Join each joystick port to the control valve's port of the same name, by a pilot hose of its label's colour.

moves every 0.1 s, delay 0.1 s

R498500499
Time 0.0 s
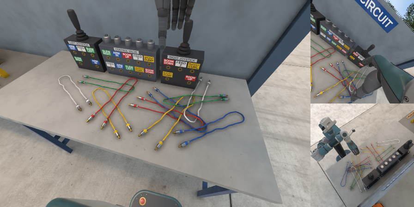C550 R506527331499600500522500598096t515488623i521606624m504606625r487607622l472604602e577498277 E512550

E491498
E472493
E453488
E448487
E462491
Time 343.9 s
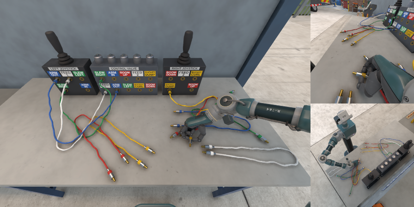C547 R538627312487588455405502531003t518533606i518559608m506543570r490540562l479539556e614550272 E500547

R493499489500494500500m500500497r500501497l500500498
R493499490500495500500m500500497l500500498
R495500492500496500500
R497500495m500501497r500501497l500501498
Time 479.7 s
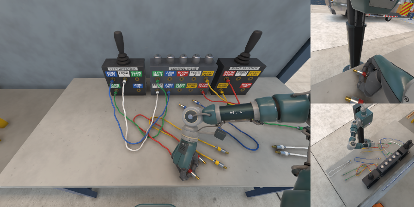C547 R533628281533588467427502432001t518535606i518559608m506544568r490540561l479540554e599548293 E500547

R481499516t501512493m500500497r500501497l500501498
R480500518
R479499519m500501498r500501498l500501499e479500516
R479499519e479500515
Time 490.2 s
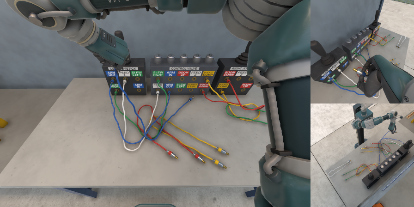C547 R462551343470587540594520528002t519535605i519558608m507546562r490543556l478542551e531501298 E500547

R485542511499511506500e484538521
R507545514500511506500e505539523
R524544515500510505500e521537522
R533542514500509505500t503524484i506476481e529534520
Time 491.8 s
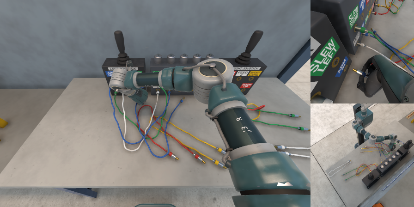C547 R474618373467582546593537501002t518534606i518558607m507545562r490543556l478542550e537550316 E500547

Rt503522486i505478483r500501499
Rt502518490i504481486m500501498r500501498l500500499
Rt501514493i503484490
R499499500499500500500t501511495i503487492m500500499
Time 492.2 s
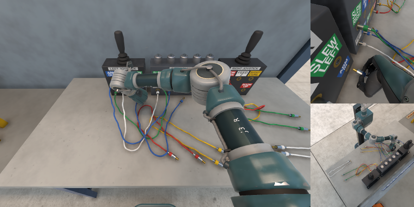C547 R474619374467582547593537501002t519535606i518558607m507545562r490544555l478542550e536551316 E500547

R499502504497498500500m500499501r499500500
R498504508495497500500
R498503508496497500500
R498501507498498500500t501512494m500500501r500500501l500500501
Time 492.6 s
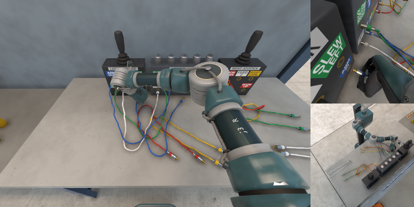C547 R473620376466584543593537501003t518534606i518558608m507545561r490544554l478542549e535552316 E500547

R500500505
R500500504
R500499504
R499499503e498507500
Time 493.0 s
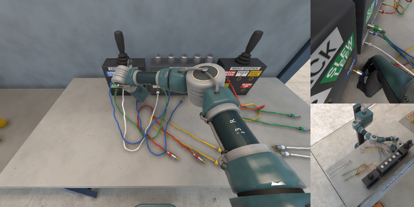C547 R473620379465585540593537502003t518534606i518558608m507545562r490544555l477542550e534552316 E500547

Rt502514493i503485490
Rt503517491i504483488
Rt503520488i504480485
Rt504523486i505478483
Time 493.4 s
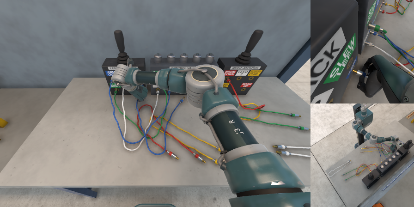C547 R473620379465585540593537502003t517534606i519558608m507545562r490544555l477542550e533553317 E500547

Rt505526483i506476480
R501499500t505527482i506475479
R501499498
R501499496
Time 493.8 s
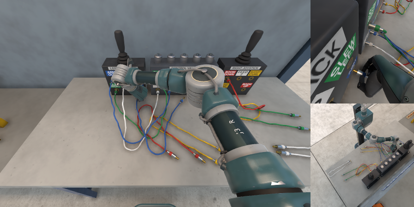C547 R473620379465585540593537502002t517535606i518558607m507545562r490544555l477542550e533553317 E500547

R500499494t504525484i506476480
R500499494t503521487i505478483m500500499r500500499
Rt503517491i504482487m500501498r500501498l500500499
R499500498499500500500t502513494i503485490
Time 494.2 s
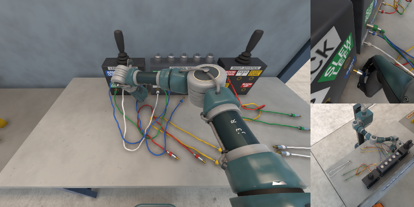C547 R473620378465585540593537502002t517535606i518558608m507545562r490544555l477542550e534553316 E500547

R499500499t502511494i503487491r500500499
Rm500499501r500500501l501500501
hold
hold
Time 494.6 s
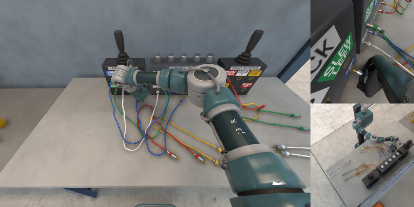C547 R473620377465585540593537502003t518534606i518558607m507546561r490544554l477542549e534553316 E500547

hold
R500499499
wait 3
R501500499
R502501500
R501501502
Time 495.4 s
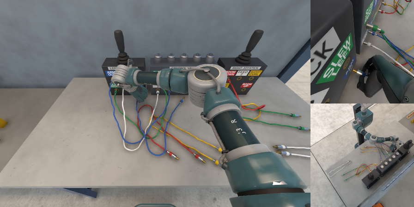C547 R474620378465585540593537502003t518534606i518558607m507545562r490544555l478542550e535553316 E500547

R500500503
R499499503
R499499502
Rt502513494i503486491m500500501r500499500
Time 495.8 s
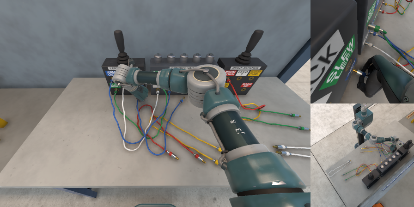C547 R474620379465585539593537502003t518534606i518558607m507545562r490544555l478542550e534553316 E500547

Rt502516492i504483488
Rt503519490i505481486
R500499501t503522487i505479483
Rt504526484i506476480
R500499499t504527483i506475479
R500499498
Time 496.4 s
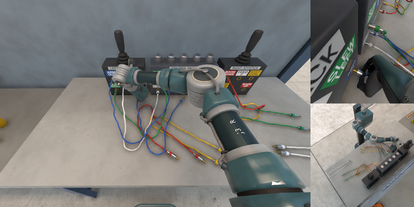C547 R474620379465585539593537502002t518534606i518558607m507545563r490543555l478542550e534553317 E500547

R500498497t504524484i506475480
R500497498t503522487i505477482
R500498500t502518490i504480486m500501498r500501499l500500499
R500499502t501514493i503484489
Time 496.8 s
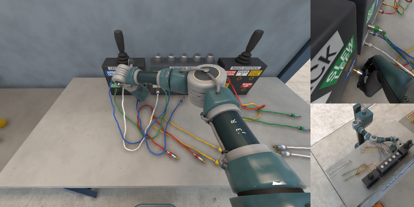C547 R474620379465585540593537502002t518535606i519558607m507545563r490543555l478542550e535553316 E500547

R499500501t501511495i502486491m500500499
Rl501500500
Rt502513493i502485489m500499501r500500501l501500501
Rt503516491i500482486m500500501
